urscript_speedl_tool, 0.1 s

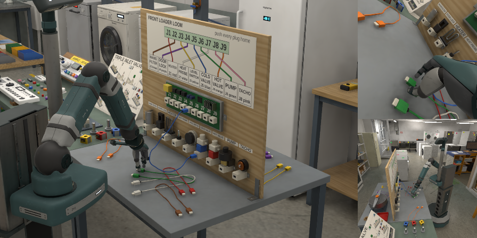R -166 972 2151, 4 100 -2, 38 0 93, 18, tips 16 24 125, 16 70 126, 6 44 75. Base. Camera 995, 0 33 94, 100 1 0

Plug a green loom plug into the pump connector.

speedl(in_tool([-0.004, 0.000, 0.017, 0.00, 0.00, 0.00]), a=5)
rq_move(206)
set_thumb([0.000, 0.000, 0.000])
set_index([0.000, 0.000, 0.000])
set_middle([0.000, 0.000, 0.000])
set_base([0.000, 0.000, 0.00])
